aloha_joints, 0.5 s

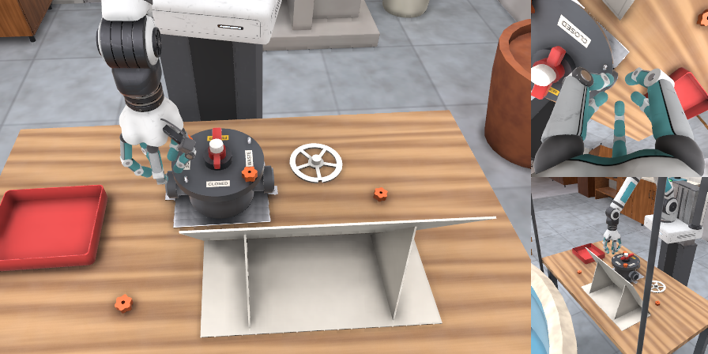R joints -9 21 123 0 35 98, 490 73 149, 1 0 -100, 2 -100 0, 39, tips 0 -28 147, 27 -9 147, 16 22 147, -16 23 147, -27 -8 147. Torso joints 726. Camera 969 345 724, -64 -11 -76, -17 99 1
[-0.165, 0.375, 2.146, 0.002, 0.611, 1.712, 0.25, 0.000, -0.028, 0.147, 0.027, -0.009, 0.147, 0.016, 0.022, 0.147, -0.016, 0.023, 0.147, -0.027, -0.008, 0.147, 0.726]

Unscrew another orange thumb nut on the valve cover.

[-0.239, 0.195, 2.411, 0.006, 0.535, 2.454, 0.25, 0.000, -0.028, 0.147, 0.027, -0.009, 0.147, 0.016, 0.022, 0.147, -0.016, 0.023, 0.146, -0.027, -0.009, 0.146, 0.726]
